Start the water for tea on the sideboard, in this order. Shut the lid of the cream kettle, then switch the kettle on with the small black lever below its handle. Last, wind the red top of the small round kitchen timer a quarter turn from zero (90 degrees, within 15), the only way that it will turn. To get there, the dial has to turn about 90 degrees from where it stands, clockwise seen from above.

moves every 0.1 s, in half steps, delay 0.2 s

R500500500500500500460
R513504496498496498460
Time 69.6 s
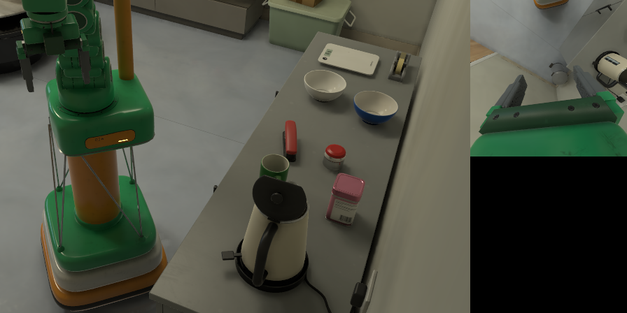C540 R427649473499600500592500539094e416581539

R535514488496488499460
R559526478493480497460
R578536469489474496460
R589542465487472494460
R592544467489470494467
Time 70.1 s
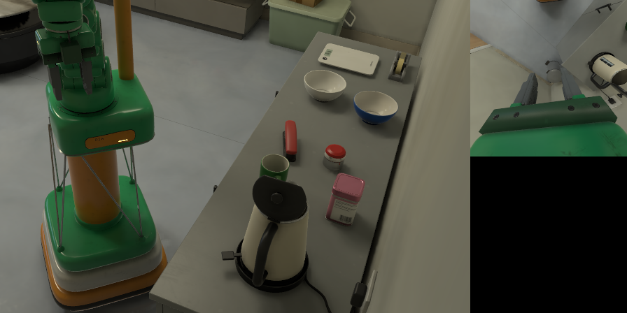C540 R442655468502600495585501553025e421584536

R593542464487468494500
R593542464487468494500
R593542464487470494500
R593542464487470494500
R595540464485468492500
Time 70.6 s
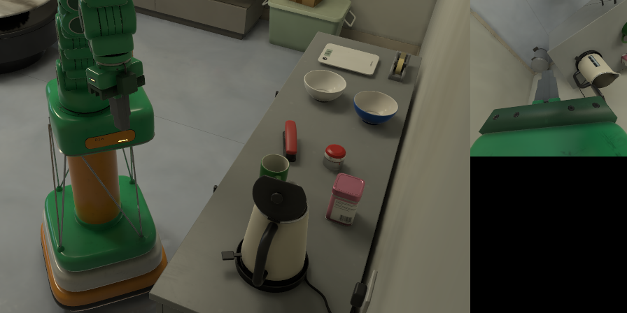C540 R467667459510599486566504575000e433591530

R596542466487468492500
R595542464487470492500
R593542464487470494500
R593540464485470494500
R594542466487468492500
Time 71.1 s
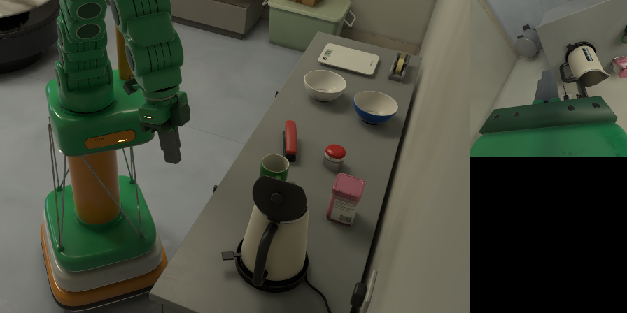C540 R490678450519596481544509589000e446600521

R590544467487470492500
R586540468487472492500
R573534474489476494500
R553526479491482495500
R532512487493490497500
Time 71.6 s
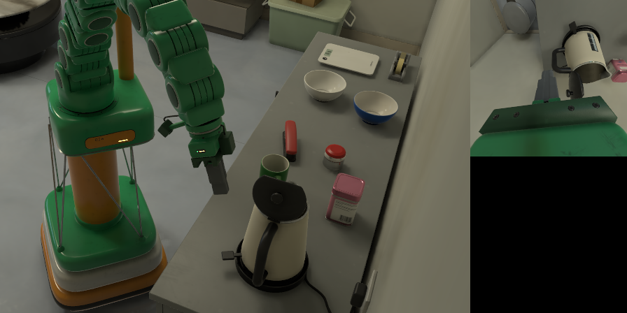C540 R515689441530593478518517597000e458611512

R513502494
hold
hold
R525504494
R551508490
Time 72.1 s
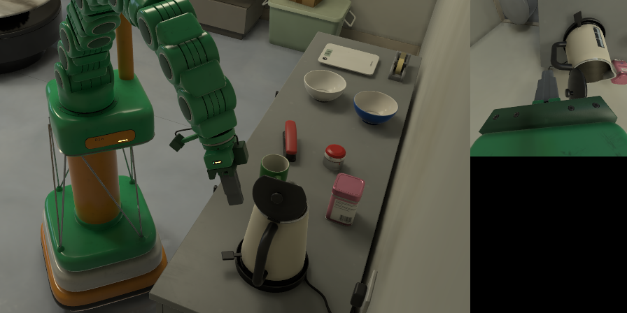C540 R518690440531592477516519597000e460613510

R571512486
R577512487
R567508503
R552506522
R539498538
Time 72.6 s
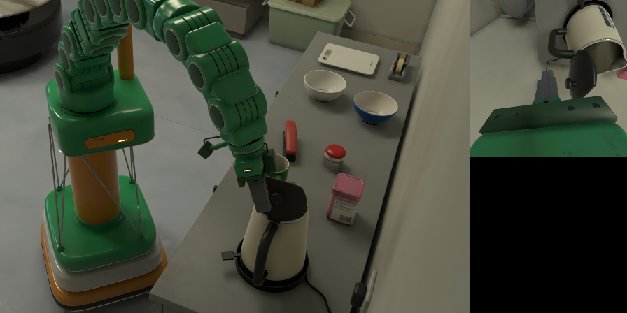C540 R535693438531592477515519597000e473622507

R529498552
R527500564
R529508574
R531514576500498500500
R528520570
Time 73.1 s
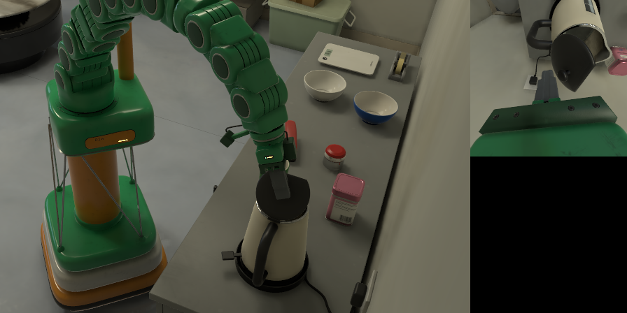C540 R544693453531592476516520597000e478618518

R518528550
R511528529
R505530515
R501526508
R501514504
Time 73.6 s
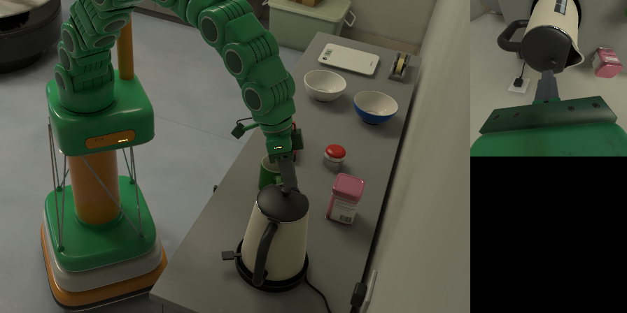C540 R548701465531592476515520597000e482618526

hold
hold
R487484496502498500500
R468468491506494501500
R434474483509488503500
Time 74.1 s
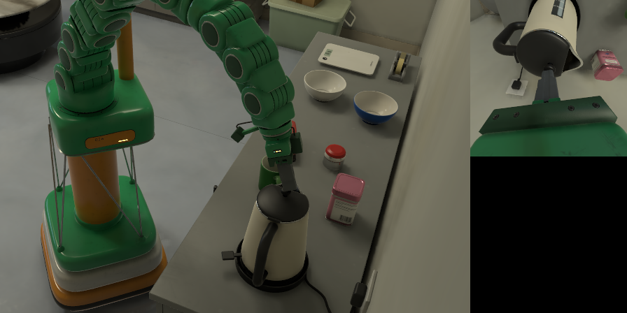C540 R546700465532592478514519597000e481617526

R407496477513482504500
R398520474515478504500
R405540475513478504500
R424568482513482506500
R445590489511486504500
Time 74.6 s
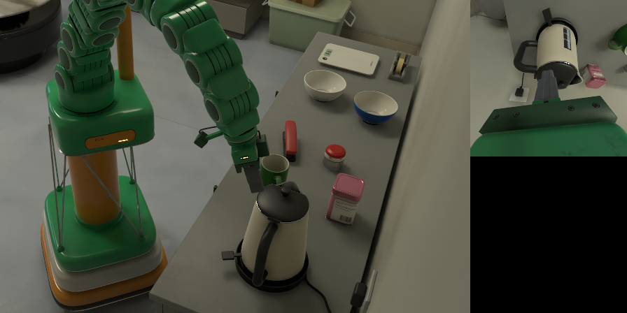C540 R525703459532594492498509600000e464616514

R467604495507490503500
R484610501505492503500
R494608501505494503500
R496600501504494501500
R496580501
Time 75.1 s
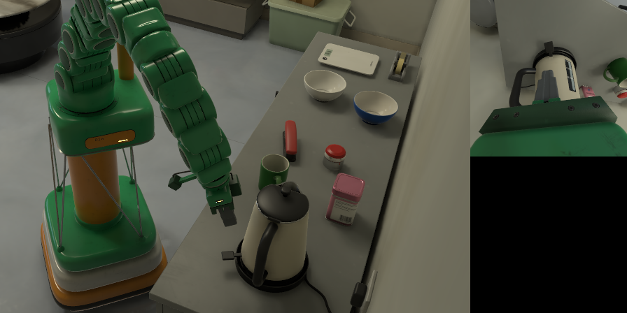C540 R517730458530596502488502599000e462631502

R496556501500498502500
R498530500
hold
hold
R498500500
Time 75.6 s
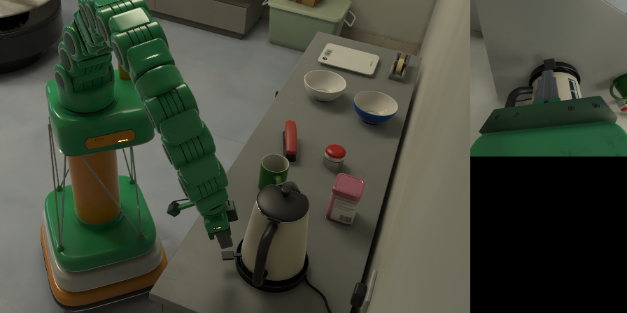C540 R516743458529596504486500599000e464639498

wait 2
R505522503
R507542505
R505542505
R502530502
R502526500
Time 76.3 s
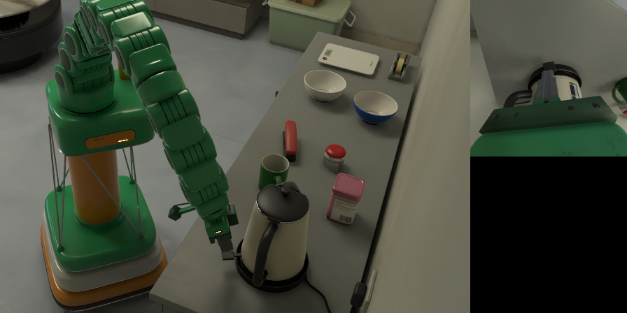C540 R517750459528596504486500599000e465643497

R502524500
R500514500
R500500500
R496478499
R492458499
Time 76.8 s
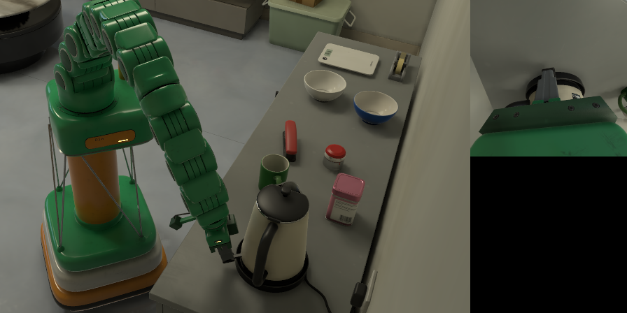C540 R517755459529596504486500599000e466646496

R489448498
R491450497
R494470499
R498492500502498500500
hold
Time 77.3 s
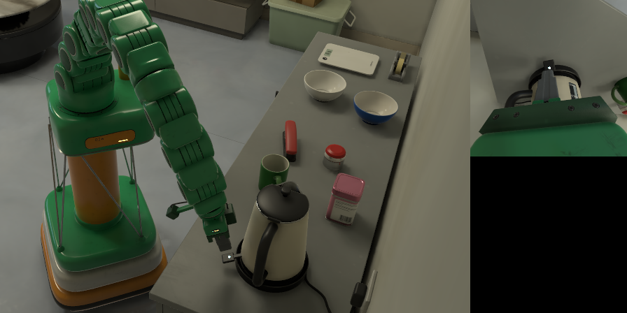C540 R516744458529596503486501599000e463639498

hold
R500490526
R501480555
R501472579500498502500
R501464591498496502500
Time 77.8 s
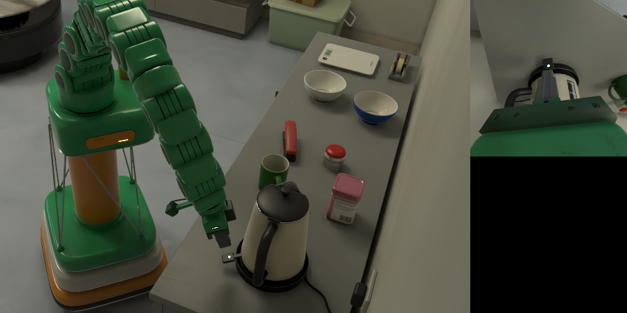C540 R515743462529596504485500599000e462636502

R503464601
R507464602501498504500
R515464601501496504500
R521466600501494504500
R530470598501494506500
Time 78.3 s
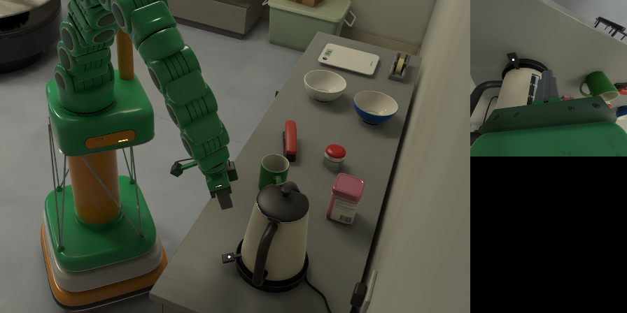C540 R516734491527596503483501599000e463622522

R542474594501494506500
R553478590499492506500e558480582
R563482585499492508500
R574488579499492508500
R581492572499492506540
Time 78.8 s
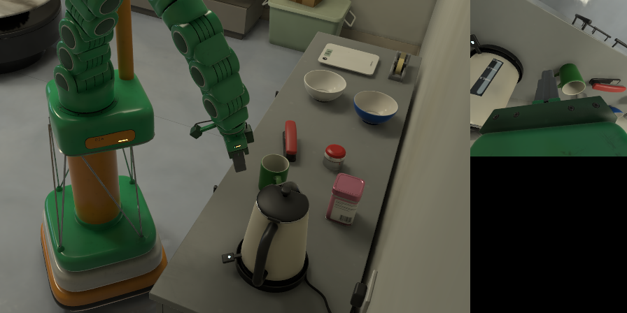C540 R526728514521598503478501597000e476616544

R585494563497490507540
R588496556497490507540
R590500554499492508540
R592500554499492508540
R592498554497490507538
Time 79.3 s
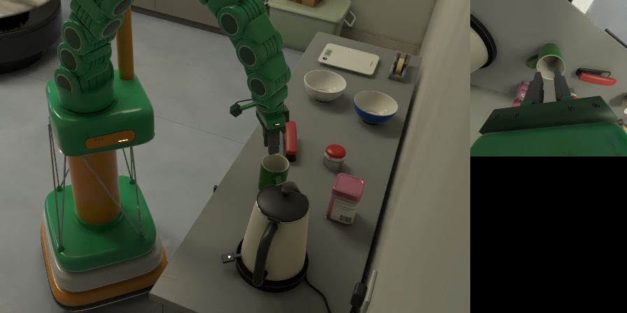C540 R548726531513599503470501595039e497620559

R592500556499490506500
R592506554499492504500
R592514552499492504500
R588526552499492504500
R587532550498494502500
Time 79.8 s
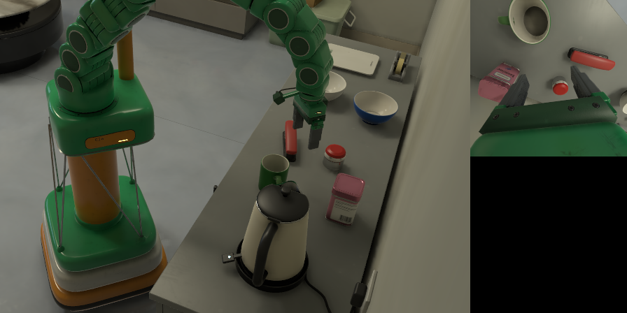C540 R573727546504600501462501593084e516631568

R581544545500496502500
R573550539500496500500
R556544529
R538536522
R522518511500500498500
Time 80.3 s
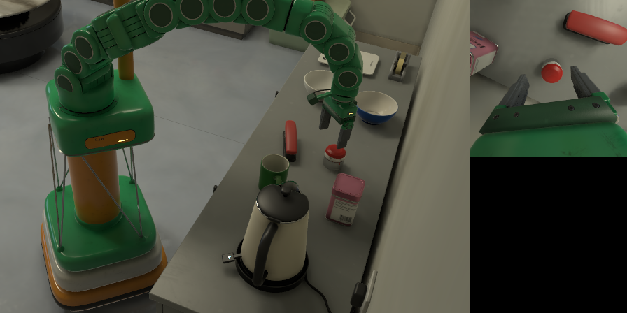C540 R594738559499600500458500591084e532650569

R509510503
R502502500
hold
hold
hold
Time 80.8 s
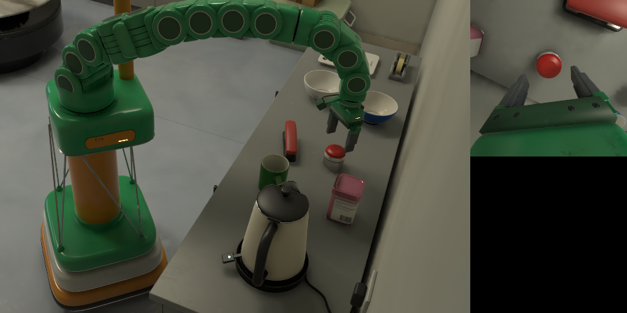C540 R598741561500600500457500590084e534653570

R498516498
R498532498
R498540498
R500538500
R500534500
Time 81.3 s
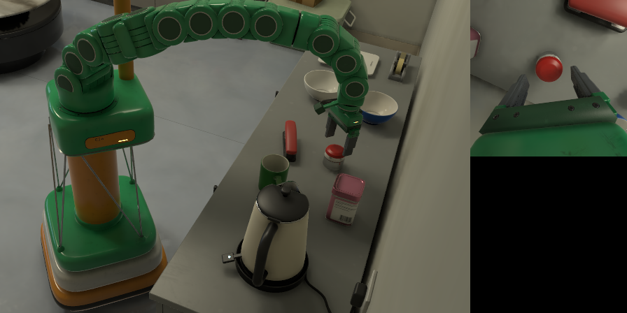C540 R597748561500600500458500591084e535656569

R500528500
R500516500
hold
R500498500500500500460
R500498500500500500460
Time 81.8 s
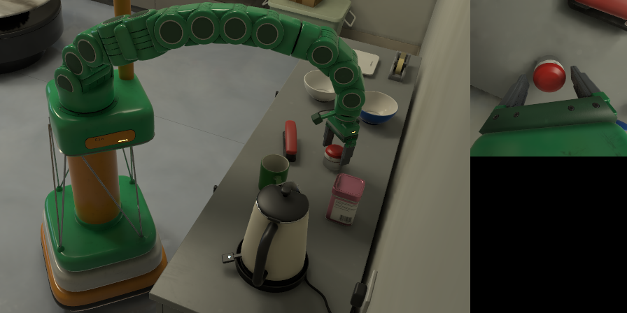C540 R597754561500600500458500591084e536660569

R500500502500500500460
R500500500500500500460
R500500500500500500490
R500500500500500500490
R500500500500500500490
hold
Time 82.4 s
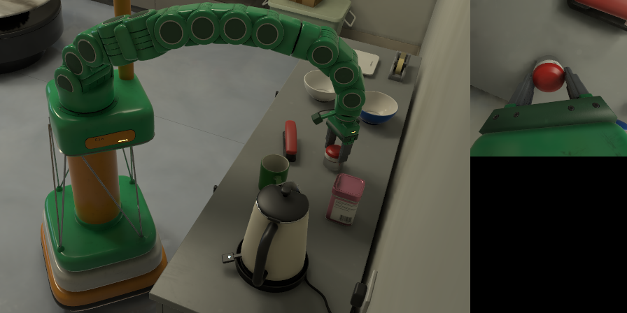C540 R597753561500600500458500591061e536660569

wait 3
R500506500
R500510500500502498500
R500512500500514498500
R500512500500530500500
R500512500500544500500
R500512500500556500500
R500512500500560500500
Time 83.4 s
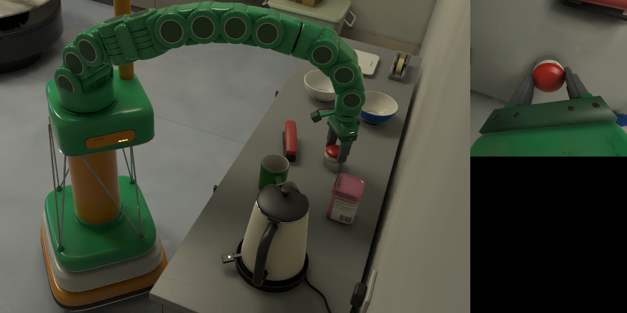C540 R597753561500600500482500598061e536659569

R500512502500560500500
R500512502500560500500
R500512502500560500500
R500512502500560500500
R500512502502560500500
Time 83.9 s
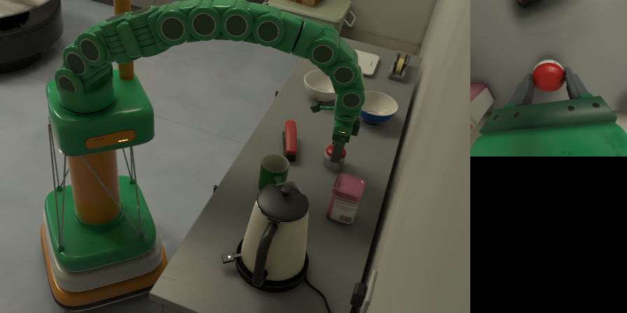C540 R598753561500600500537500593061e537658571

R498512502502560500500
R498512502500558500500
R498512502502558500500
R498512502502558500500
R500512502502550500500
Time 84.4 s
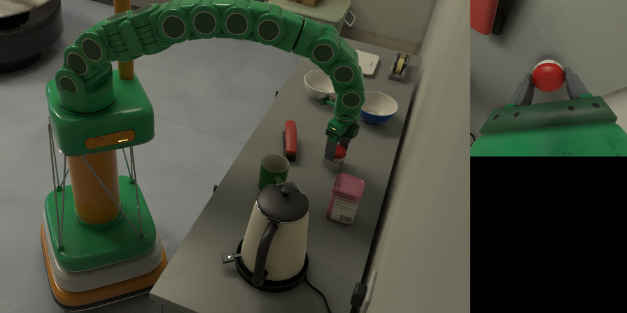C540 R598753561500600499577500564061e537657571

R500512502502538500500
R498512502502522500500
R498512502502508500500
hold
hold
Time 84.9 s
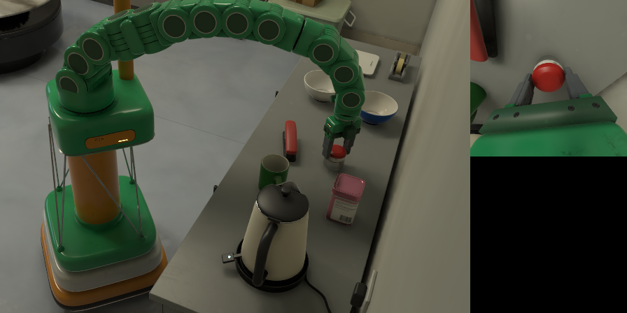C540 R598753561500600499592500539061e538657572

R498508502502500500512
R498502502502500500524
R500498500
hold
hold
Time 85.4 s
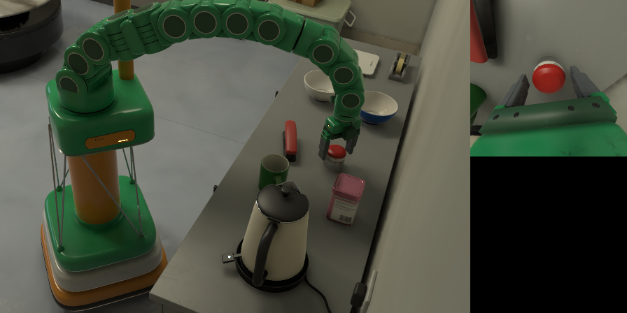C540 R598754561500600500592500539085e537657571

R500494500500500500509
R500474500
R498452500
R490428504
R481414507
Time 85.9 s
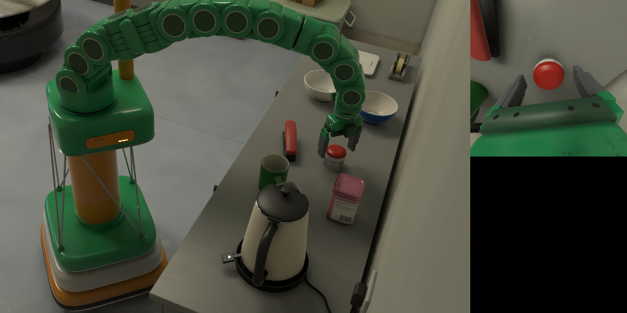C540 R597746561500600500592500539094e536654572

R465412510
R451418512
R454436514
R463452510
R479474506
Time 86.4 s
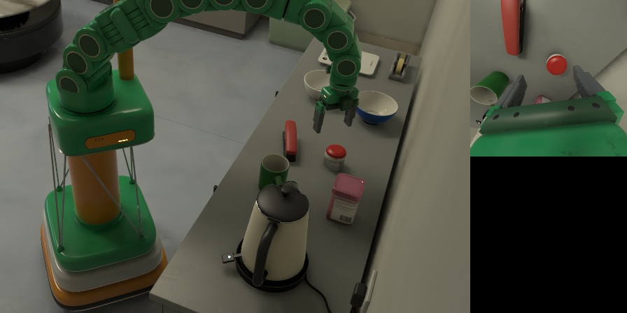C540 R588727564501600500592499539094e526635576

hold
hold
hold
R500498500
hold
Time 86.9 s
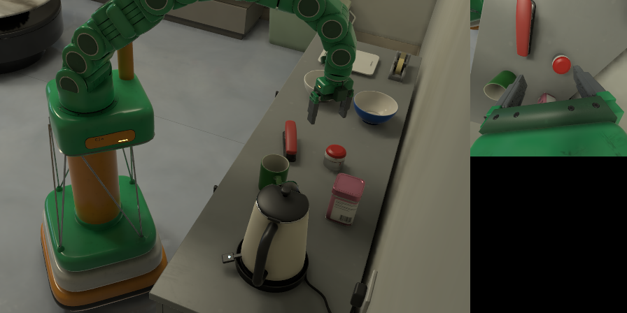C540 R585724564500600500592500539094e524632577

hold
hold
hold
hold
hold
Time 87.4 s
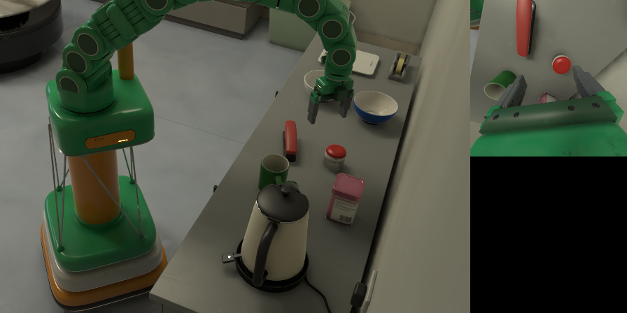C540 R585724564500600500592500539094e524632577

hold
hold
hold
hold
hold
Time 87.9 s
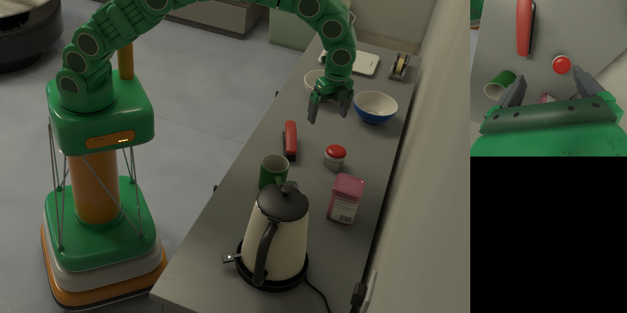C540 R585724564500600500592500539094e524632577

done
